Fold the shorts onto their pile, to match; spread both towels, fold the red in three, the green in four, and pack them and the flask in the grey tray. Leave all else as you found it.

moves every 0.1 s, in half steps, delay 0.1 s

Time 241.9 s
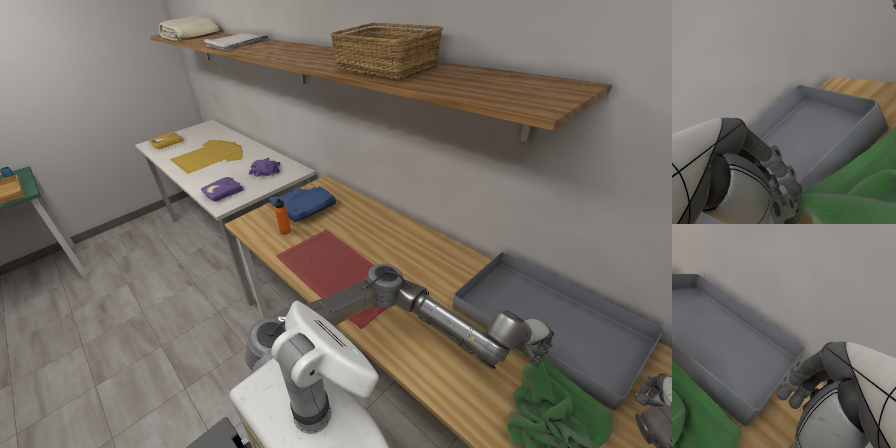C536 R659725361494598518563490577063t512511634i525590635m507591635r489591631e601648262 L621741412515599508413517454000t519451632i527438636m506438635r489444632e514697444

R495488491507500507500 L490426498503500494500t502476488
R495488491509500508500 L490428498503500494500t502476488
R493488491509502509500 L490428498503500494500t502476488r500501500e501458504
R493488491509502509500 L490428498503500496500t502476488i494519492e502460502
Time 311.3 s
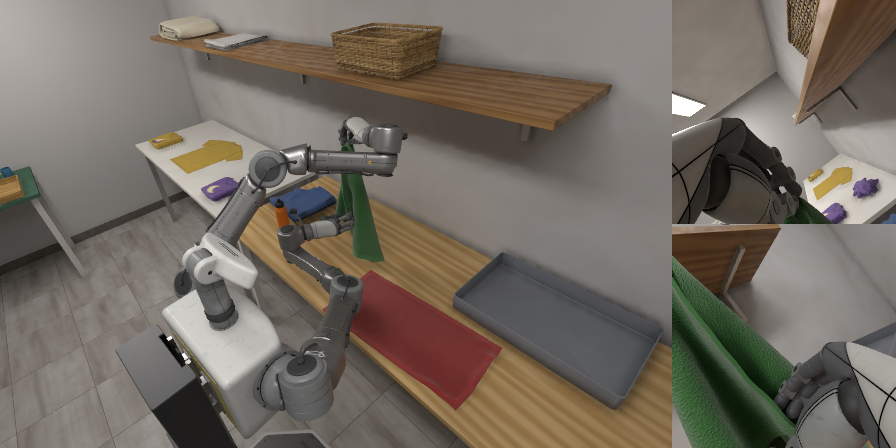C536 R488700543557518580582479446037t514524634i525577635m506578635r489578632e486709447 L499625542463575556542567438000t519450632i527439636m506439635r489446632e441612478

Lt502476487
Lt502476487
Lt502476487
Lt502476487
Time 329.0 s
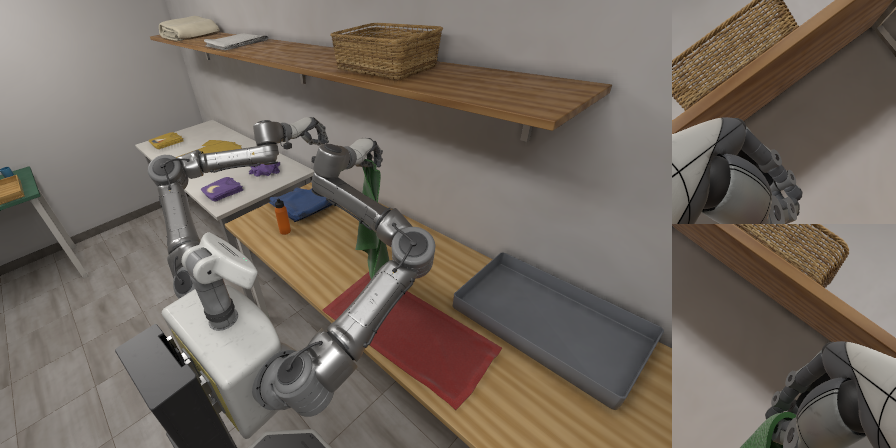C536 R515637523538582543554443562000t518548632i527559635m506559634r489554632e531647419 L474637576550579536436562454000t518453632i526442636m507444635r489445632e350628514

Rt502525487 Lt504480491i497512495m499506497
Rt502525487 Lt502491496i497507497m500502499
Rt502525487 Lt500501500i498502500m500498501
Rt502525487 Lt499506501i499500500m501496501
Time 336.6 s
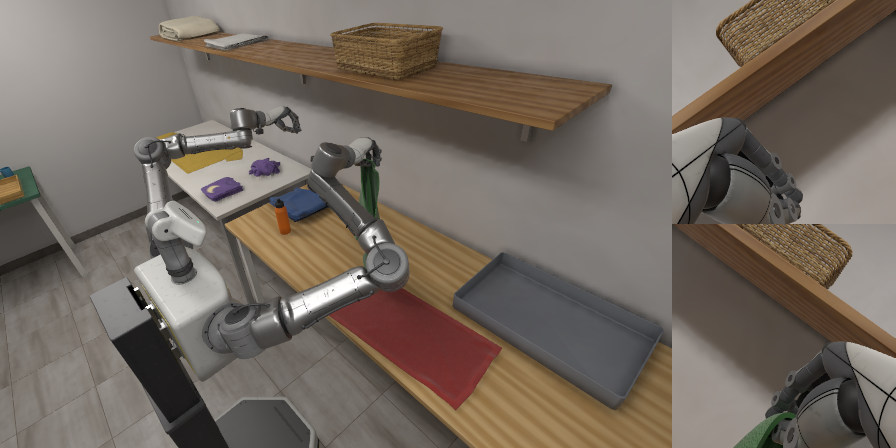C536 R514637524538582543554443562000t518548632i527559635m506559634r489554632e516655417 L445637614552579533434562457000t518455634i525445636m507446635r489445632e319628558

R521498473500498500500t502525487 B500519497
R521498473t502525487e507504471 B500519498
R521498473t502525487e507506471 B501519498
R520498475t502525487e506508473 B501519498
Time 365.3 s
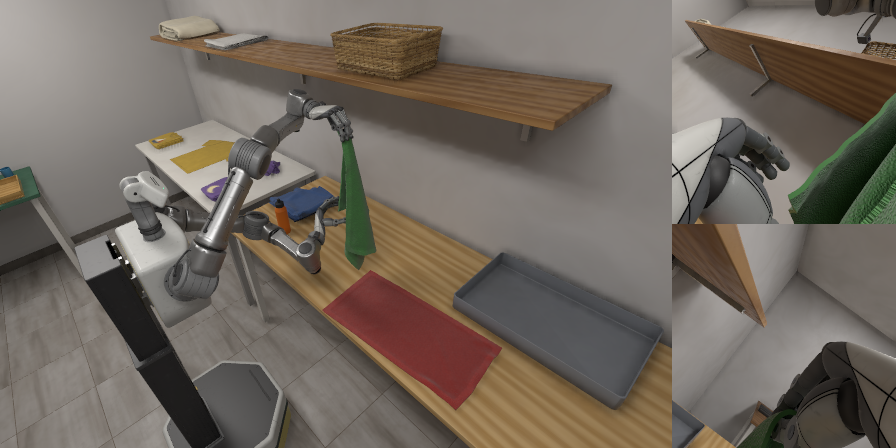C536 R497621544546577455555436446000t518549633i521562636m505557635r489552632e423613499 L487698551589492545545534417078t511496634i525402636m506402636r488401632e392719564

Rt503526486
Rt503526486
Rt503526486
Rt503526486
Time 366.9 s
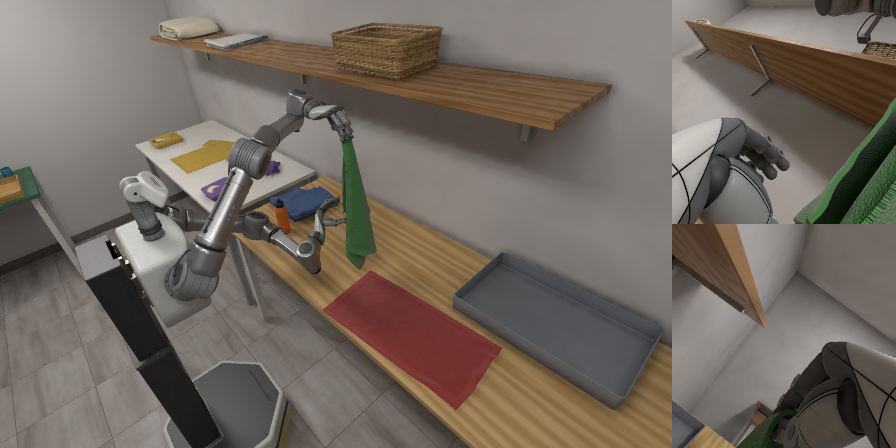C536 R497621544546577455555436446000t518548633i521562636m505557635r489552632e423613499 L487698551589492545545534417078t511496634i525402636m506402636r488401632e392719564

Rt503526486
Rt503526486
Rt503526486
Rt503526486
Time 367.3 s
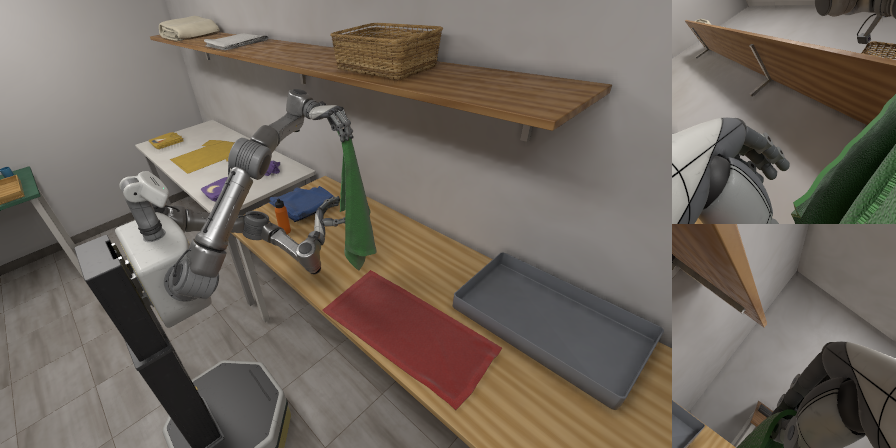C536 R497621544546577455555436446000t518548633i521562636m505557635r489552632e423613499 L487698551589492545545534417078t511496634i525402636m506402636r488401632e392719564

Rt503526486
Rt503526486
Rt503526486
Rt503526486
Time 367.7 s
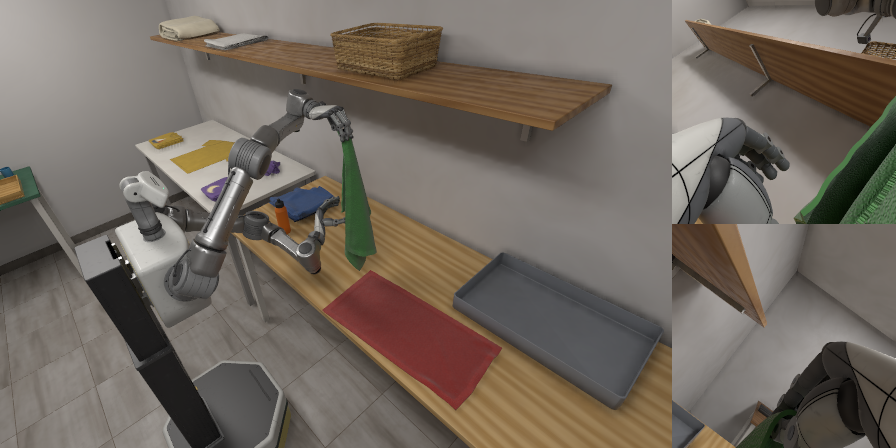C536 R497621544546577455555436446000t518548633i521562636m505557635r489552632e423613499 L487698551589492545545534417078t511496634i525402636m506402636r488401632e392719564

Rt503526486
Rt503526486
Rt503526486
Rt503526486
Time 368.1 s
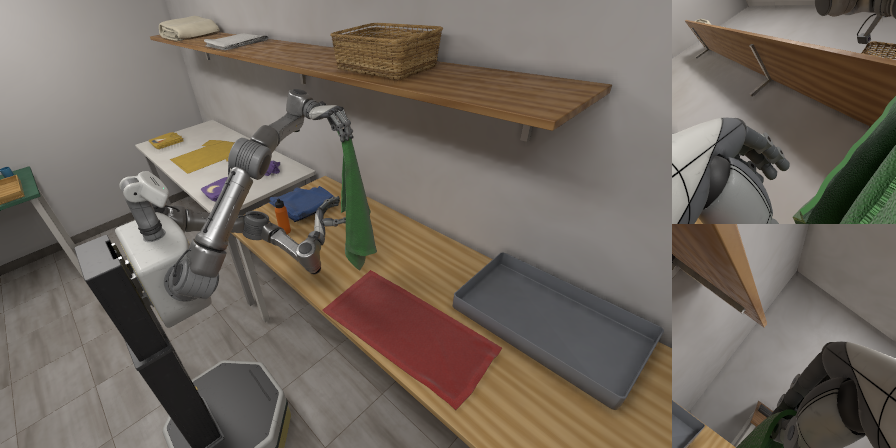C536 R497621544546577455555436446000t518548633i521562636m505557635r489552632e423613499 L487698551589492545545534417078t511496634i525402636m506402636r488401632e392719564

Rt503526486
Rt503526486
Rt503526486
Rt503526486 L498490502
Rt503526486 L499480504t500501500
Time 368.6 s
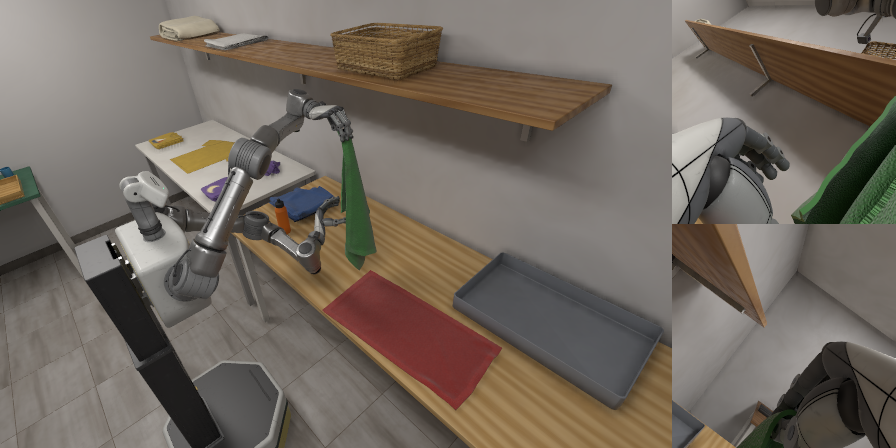C536 R497621544546577455555436446000t518548633i521562636m505557635r489552632e423613499 L487698551589492545545534417078t511496634i525402636m506402636r488401632e392719564

Rt503526486 L502470502t500498500i500503500m500503500r501503500
Rt503526486 L506466499t500496500i499502500m500501500r501505500
Rt503526486 L508464499t500487500i499506500m500503499
Rt503526486 L506466501t500500499i500501500r500501500
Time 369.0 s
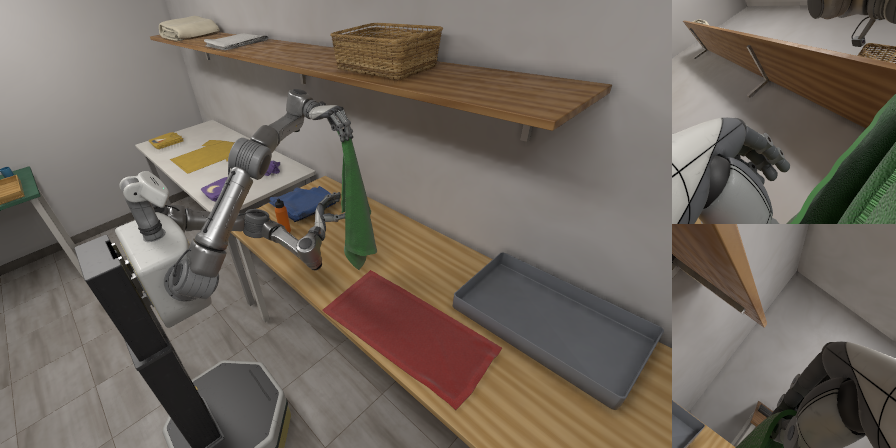C536 R497621544546577455555436446000t518548633i521562636m505557635r489552632e423613499 L488692551589492545545534417074t511494634i525404636m506403636r489405632e393717565

Rt503526486 L504472501t500499500i500504500m500505500r500503500
Rt503526486 L502480500t500499500i500504500m500505501r500504500
Rt503526486 L500488500m500505500
Rt503526486 Lt500494500i500502500m500501500r500504500
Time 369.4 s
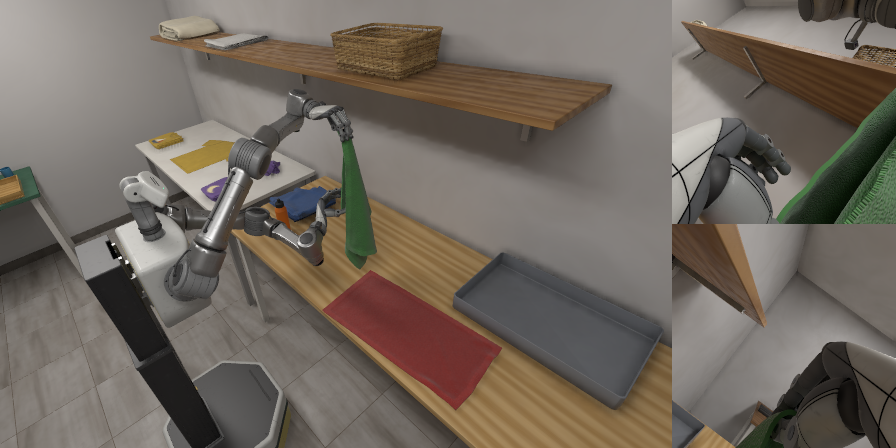C536 R497621544546577455555436446000t518548633i521562636m505557635r489552632e423613499 L489687551589492545545534417065t512490634i525409636m506408636r489409632e395714564

Rt503526486 Lt501485498i500507499m500504499r500505500
Rt503526486 Lt500500499i500501500m501501500r500501500
Rt503526486 Lt499504500i500499500r500498500
Rt503526486
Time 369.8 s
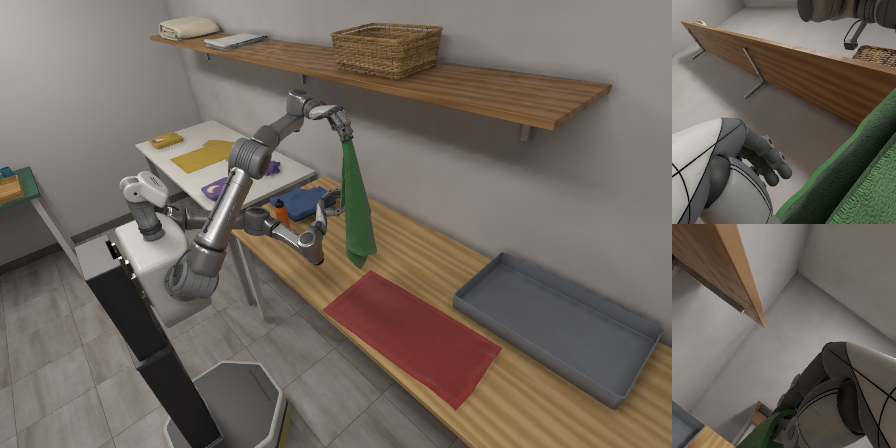C536 R497621544546577455555436446000t518548633i521562636m505557635r489552632e423613499 L490687551589492545545534417053t513482633i524413635m506411635r489412632e395713564

Rt503526486 Lm500499500
Rt503526486
Rt503526486
Rt503526486
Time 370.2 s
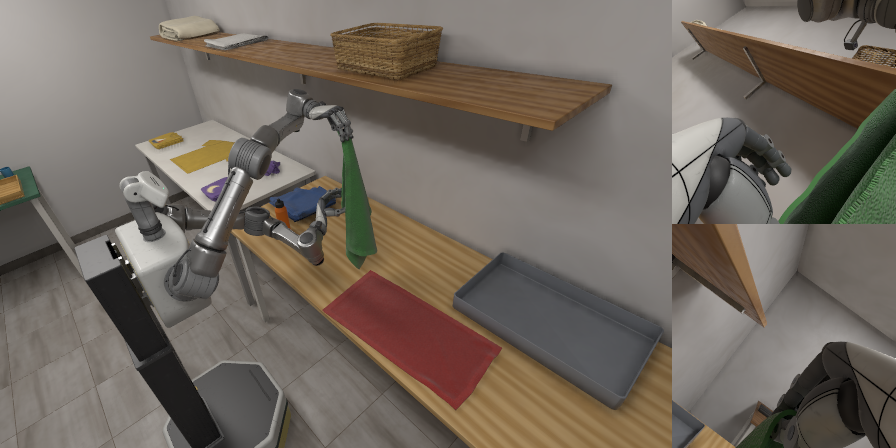C536 R497621544546577455555436446000t518548633i521562636m505557635r489552632e423613499 L490687551589492545545534417061t512488634i525411635m507410635r489410632e395713564

Rt503526486
Rt503526486
Rt503526486
Rt503526486
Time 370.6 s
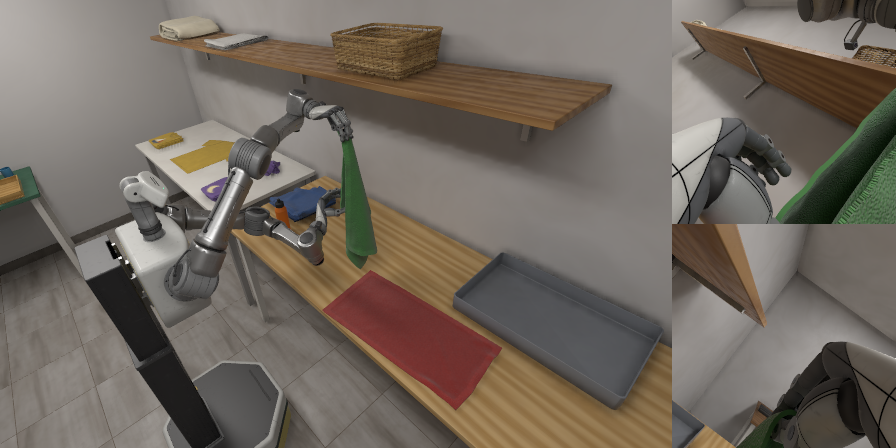C536 R497621544546577455555436446000t518548633i521562636m505557635r489552632e423613499 L490687551589492545545534417061t512488634i525411635m507410635r489410632e395713564

Rt503526486
Rt503526486
Rt503526486
Rt503526486
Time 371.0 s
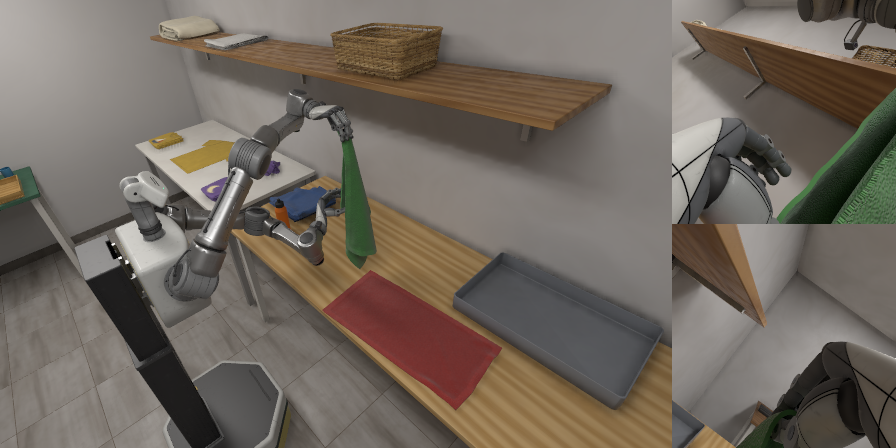C536 R497621544546577455555436446000t518548633i521562636m505557635r489552632e423613499 L490687551589492545545534417061t512488634i525411635m507410635r489410632e395713564

Rt503526486
Rt503526486
Rt503526486
Rt503526486
Rt503526486
Rt503526486
Rt503526486
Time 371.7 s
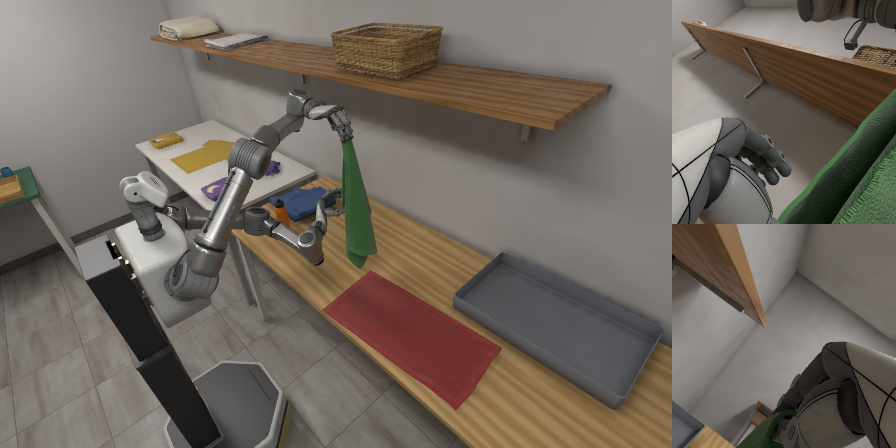C536 R497621544546577455555436446000t518548633i521562636m505557635r489552632e423613499 L490687551589492545545534417061t512488634i525411635m507410635r489410632e395713564

Rt503526486
Rt503526486 Lt500497500i500502500m500502500r500502500
Rt503526486 L498498500t500495500m500501500r500506500
Rt503526486 L498500498t500499500i501500500r500502500e502494500
Rt503526486 L501502496t500498500i500503500m500503500r500502500e502490500
Rt503526486 Lt501496500i500505500m500505500r500503500e504488501
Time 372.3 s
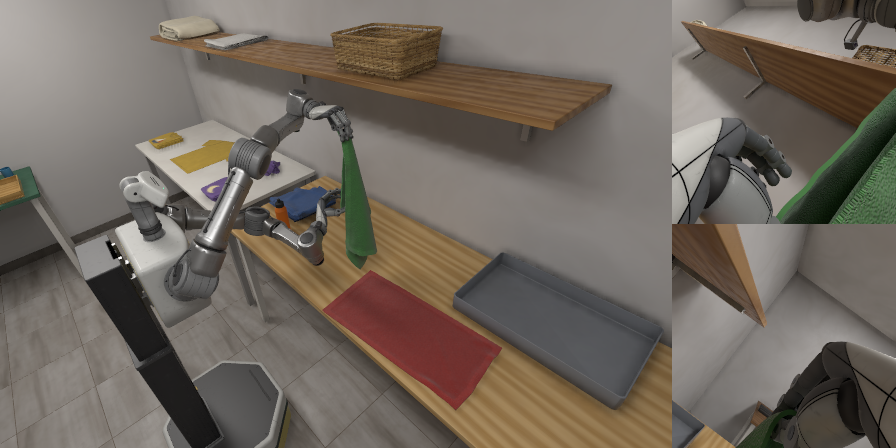C536 R497621544546577455555436446000t518548633i521562636m505557635r489552632e423613499 L490687551589492545545534417057t513485634i525412635m507411635r489414632e395713564

Rt503526486 L499502496r500505500
Rt503526486 L499500496t501496500i500505500m500505500r500505500e502490500
Rt503526486 L501500496t501496500i500505500m500505500r500505500
Rt503526486 L501500496i500505500m500505500r500506500
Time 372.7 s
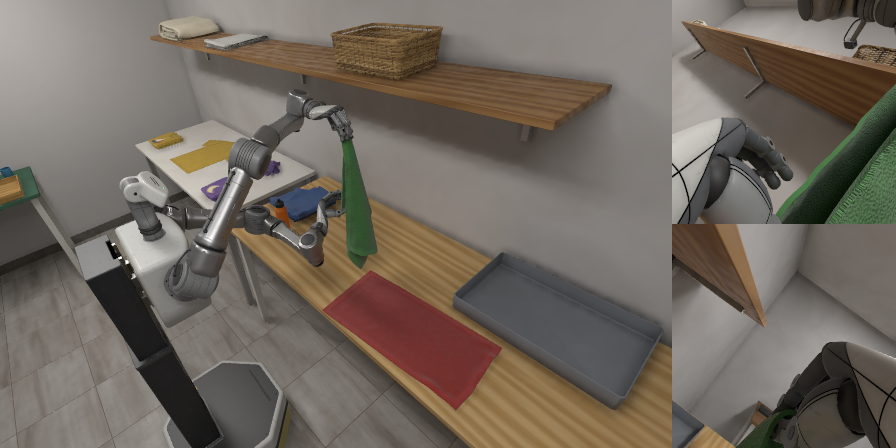C536 R497621544546577455555436446000t518548633i521562636m505557635r489552632e423613499 L490688550589492545545534417048t513481634i525417636m507417635r489418632e396711564

Rt503526486 L499502496t501496500i500505500m500505500e502494498
Rt503526486 L499502496t501496500i500505500m500505500r499505500e504490499
Rt503526486 L498500498t501496500i500505500m500505500e504488501
Rt503526486 L498500498t501496500i500505500m500505500r500505500e502492498
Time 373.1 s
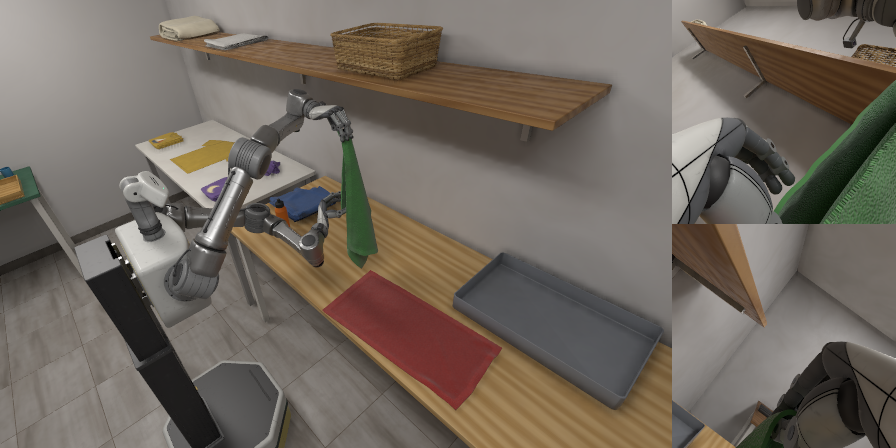C536 R497621544546577455555436446000t518548633i521562636m505557635r489552632e423613499 L491689550589492545545534417037t514477634i525424636m507423635r489424632e396709564

Rt503526486 L500500498t501496500i500504500m500505500e500496498
Rt503526486 L501502496t501496500i500505500m500505500r500505500e501498496
Rt503526486 L499502496t501496500i500504500m500504500e503496496
Rt503526486 L499500496t501496500i500505500m500505500r500505500e502492498
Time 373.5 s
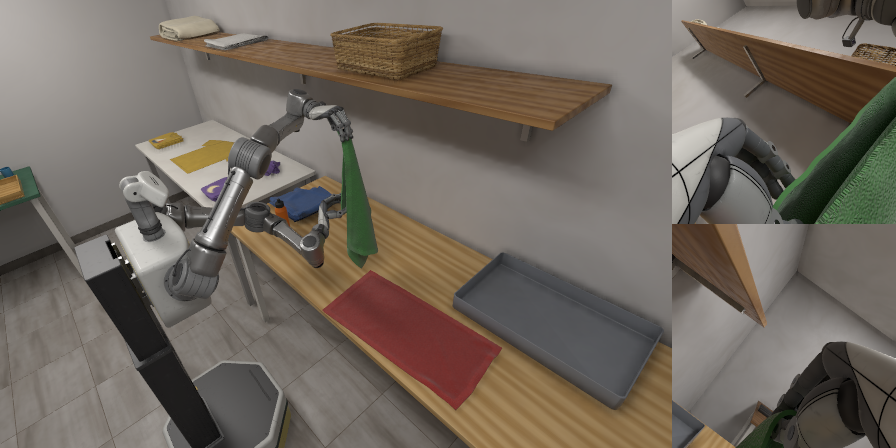C536 R497621544546577455555436446000t518548633i521562636m505557635r489552632e423613499 L491689549589492545545534417026t515472634i525429636m507429635r489429632e397708563

Rt503526486 L498500498t501496500i500504500m500504500e502492498
Rt503526486 L500500498t501496500e503494496
Rt503526486 Lt501496500e503496496
Rt503526486 Lt500493498i500505498m500502499r500503500
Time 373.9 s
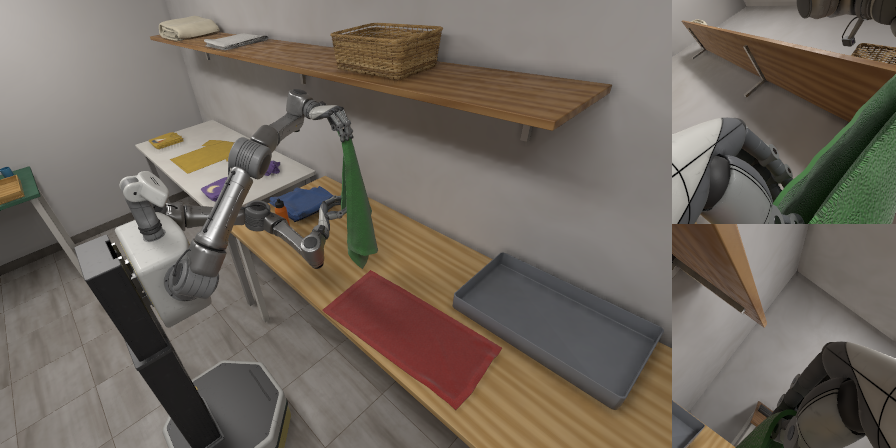C536 R497621544546577455555436446000t518548633i521562636m505557635r489552632e423613499 L492690549589492545545534417016t516467634i525435636m507434635r489434632e397706563

Rt503526486 L496498499t501483494i499511496m500506498r500506500
Rt503526486 Lt502475490i498516494m499509497r500507500
Rt503526486 Lt502476490i498514495m499508497
Rt503526486 Lt502479490
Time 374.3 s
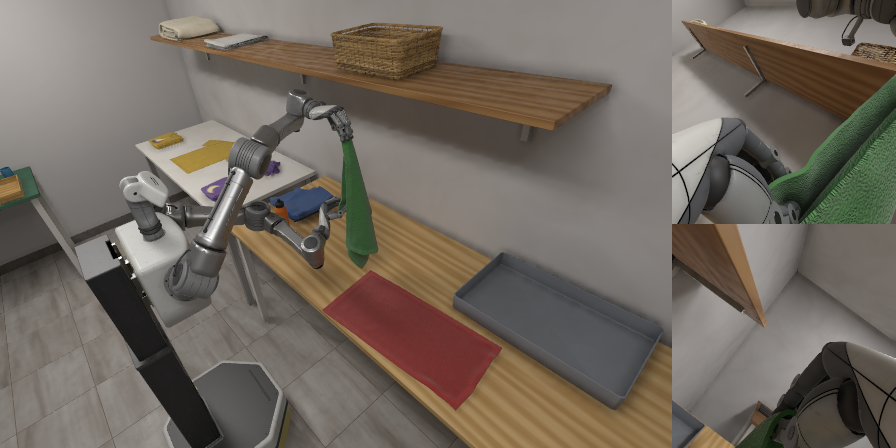C536 R497621544546577455555436446000t518548633i521562636m505557635r489552632e423613499 L492690549589492545545534417000t518457631i524442633m506439634r489439632e397706563

Rt503526486 Lt502479490i498513494m500507497r500502499
Rt503526486 Lt502478490i497514494m500508497r500502500
Rt503526486 Lt502478490i497515494r500502500
Rt503526486 Lt502478490r500502500
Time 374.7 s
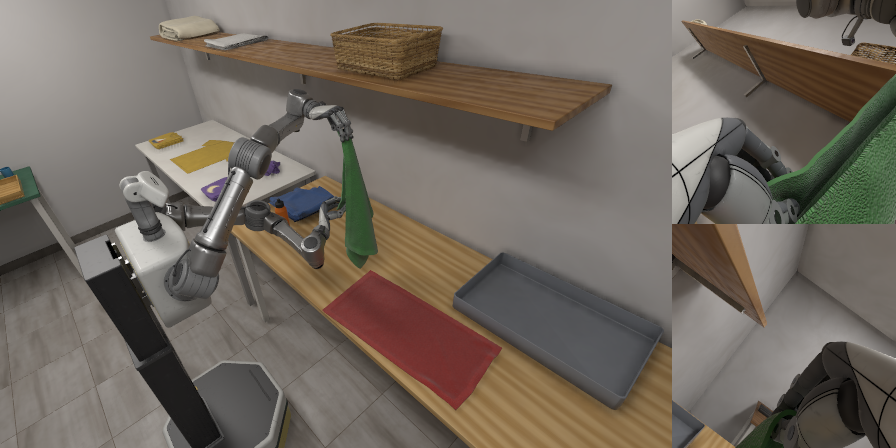C536 R497621544546577455555436446000t518548633i521562636m505557635r489552632e423613499 L492690549589492545545534417000t518455631i525441634m506439634r489442631e397706563

Rt503526486 Lt502477490i497516494m500509497r500502500
Rt503526486 Lt502477489r500502500
Rt503526486 Lt502476489i497516493
Rt503526486 Lt502476489i499517493m500509496r500502500
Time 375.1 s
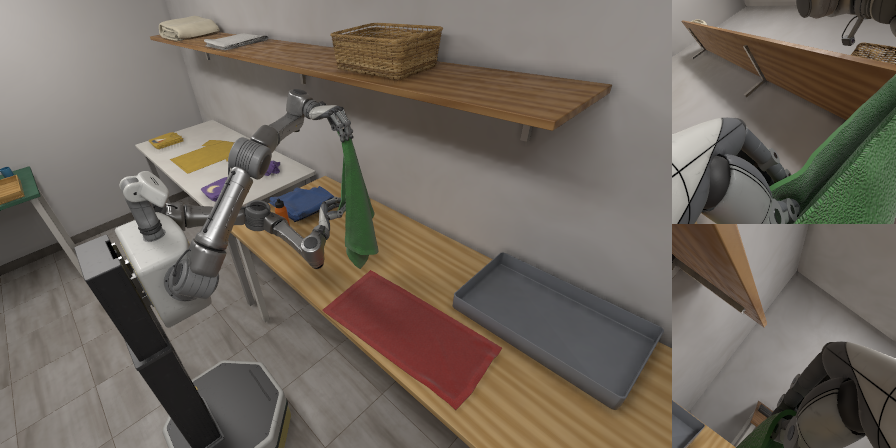C536 R497621544546577455555436446000t518548633i521562636m505557635r489552632e423613499 L492690549589492545545534417000t518455632i523442635m506441635r489445632e397706563

Rt503526486 Lt502476489
Rt503526486 Lt502475489
Rt503526486 Lt502475488i496517492m500510495
Rt503526486 Lt503475488m500511495r500501500
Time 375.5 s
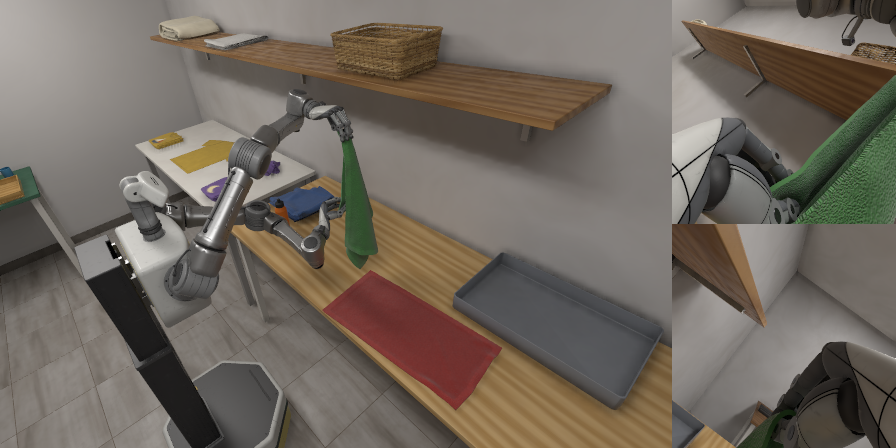C536 R497621544546577455555436446000t518548633i521562636m505557635r489552632e423613499 L492690549589492545545534417000t518455632i526443635m506440635r489446632e397706563

Rt503526486 Lt503475488i496518492
Rt503526486 Lt503475488
Rt503526486 Lt503475488
Rt503526486 Lt503474488
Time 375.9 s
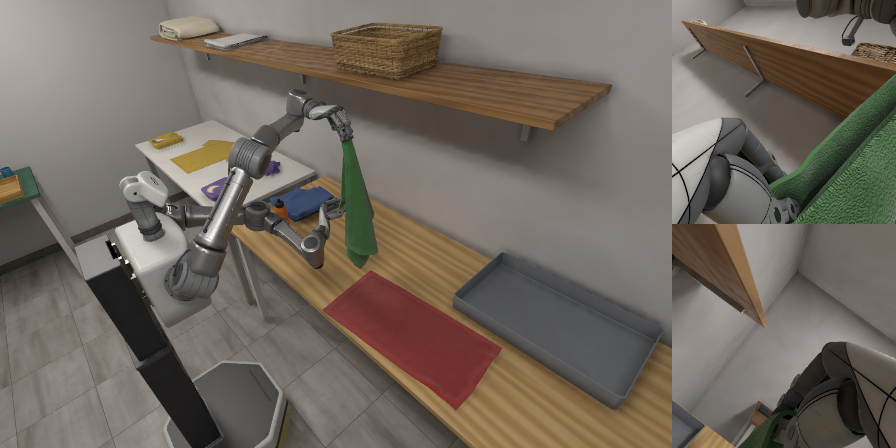C536 R497621544546577455555436446000t518548633i521562636m505557635r489552632e423613499 L492690549589492545545534417000t518455632i520441635m507441635r489447632e397706563

Rt503526486 Lt503474488
Rt503526486 Lt503474488
Rt503526486 Lt503474488
Rt503526486 Lt503474488
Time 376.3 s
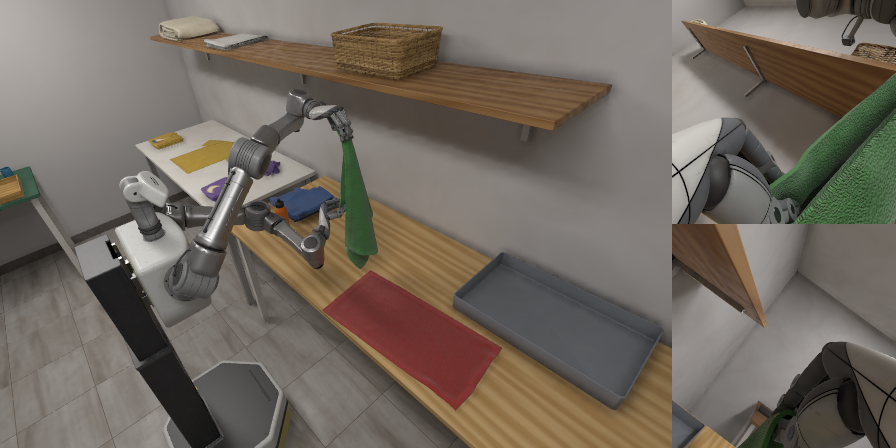C536 R497621544546577455555436446000t518548633i521562636m505557635r489552632e423613499 L492690549589492545545534417000t518455632i519441635m507441635r489447632e397706563

Rt503526486 Lt503474487m499510495
Rt503526486 Lt503474487
Rt503526486 Lt503474487
Rt503526486 Lt503474487
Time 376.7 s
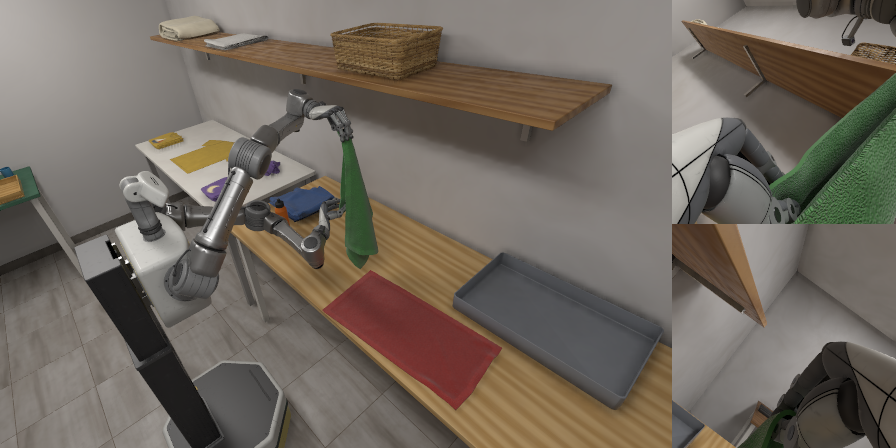C536 R497621544546577455555436446000t518548633i521562636m505557635r489552632e423613499 L492690549589492545545534417000t518455632i519441635m506442635r489447632e397706563

Rt503526486 Lt503474487
Rt503526487 Lt503474487
Rt503526487 Lt503474487
Rt503526486 Lt503474487
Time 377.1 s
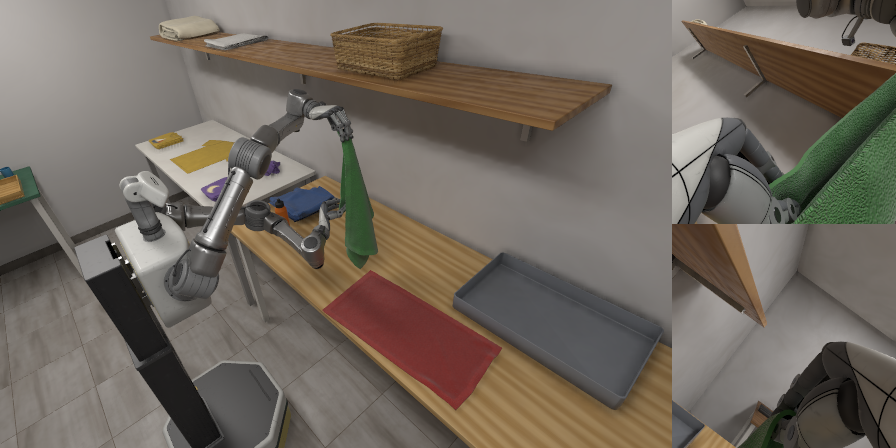C536 R497621544546577455555436446000t518548633i521562636m505557635r489552632e423613499 L492690549589492545545534417000t518455632i519441635m506442635r489447632e397706563

Rt503526486 Lt503474487
Rt503526486 Lt503474487
R496498499500498500500t503526486 L491496503502502502500t503474487
R496502499500492500500t503526486 L485496508503502505500t503474487e491508521
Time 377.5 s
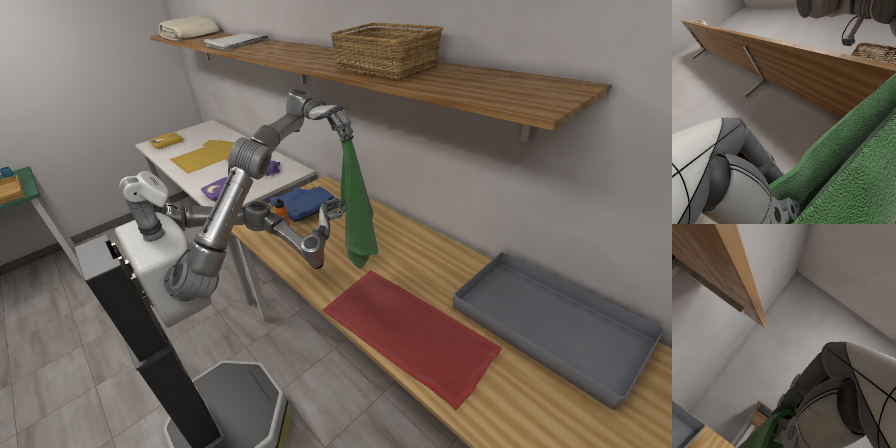C536 R497621544546577455555436446000t518548633i521562636m505557635r489552632e423613499 L492690549589492545545534417000t518455632i519441635m506442635r489447632e397706563

R496504499500486500500t503526486 L475494514505502509500t503474487e482516534
R498506500500480500500t503526487 L466490521508504515500t503474487e479520545
R498506500500476500500t503526487 L462486524509504518500t503474487e473520552
R500508502500474500500t503526487 L463486528509504518500t503474487e472520550
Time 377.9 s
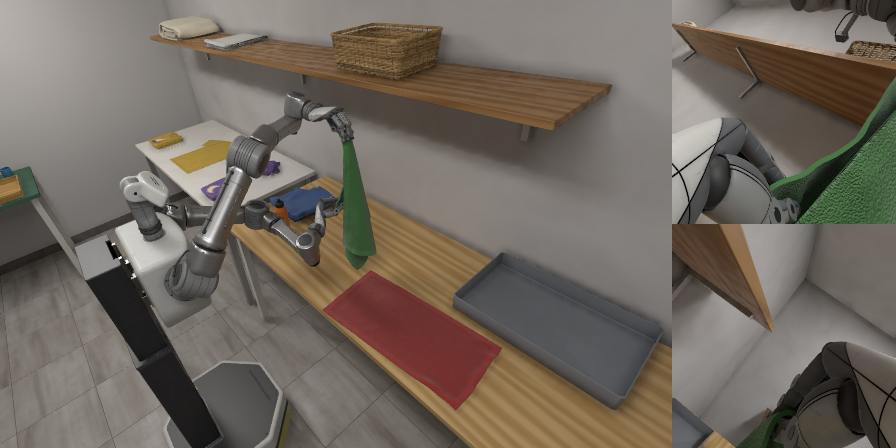C536 R498622545550577459560436452000t518548633i521562636m505557635r489552632e424609494 L488689551590497543541540418000t518455632i519441635m506442635r489447632e394708569

R500506502500474500500t503526486 L467486529509504518500t503474487e470522546
R500508502500474500500t503526486 L471484530509504518500t503474487e469522544
R500508502502474498500t503526486 L473482530507504517500t503474487e469522540
R500506502502474498500t503526487 L475480532507504517500t503474487e471512540
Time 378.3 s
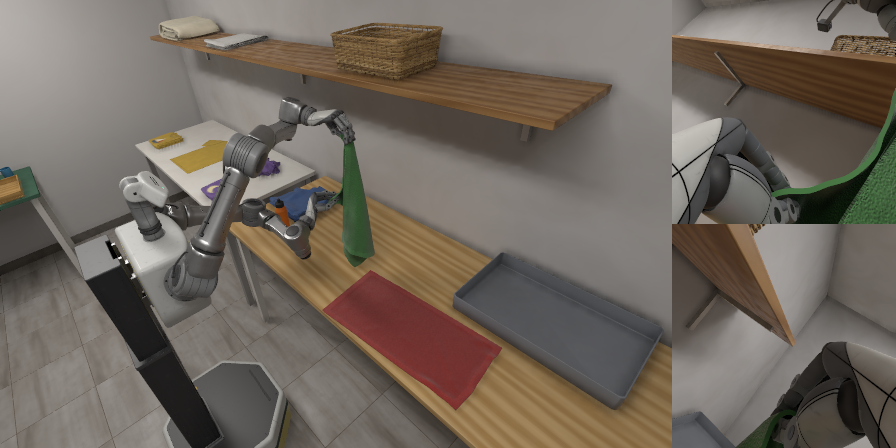C536 R499625546556576469567435464000t518548633i521561636m505557635r489552632e425604484 L482687557591506540532550419000t518455632i519441635m506442635r489447632e388712579

R501506504500474500500t503526487 L475478532510504516500t503474487e473504540
R501504506500474500500t503526487 L477476531510504516500t503474487e472508538
R499504506500474500500t503526486 L477474531507504517500t503474487e474504534
R499504506500474500500t503526486 L479472531507506517500t503474487
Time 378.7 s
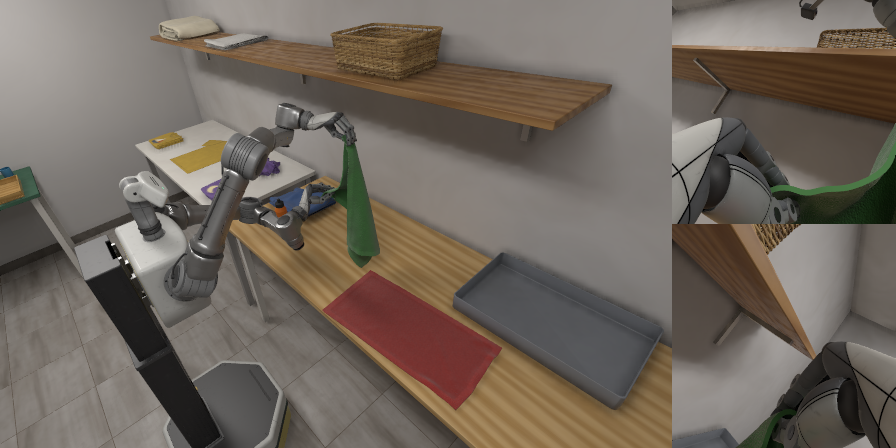C536 R500626547562576480572435477000t518548633i521561636m505557635r489552632e427601475 L477683563591516538523558422000t518455632i519441635m506442635r489447632e383714587

R501506506500474500500t503526486 L478472533509504518500t503474487
R501508508500474498500t503526487e540514464 L478470535509504518500t503474487
R501508506500474498500t503526487e544520465 L478470535509504518500t503474487
R503506507500476500500t503526487 L478470535507504517500t503474487
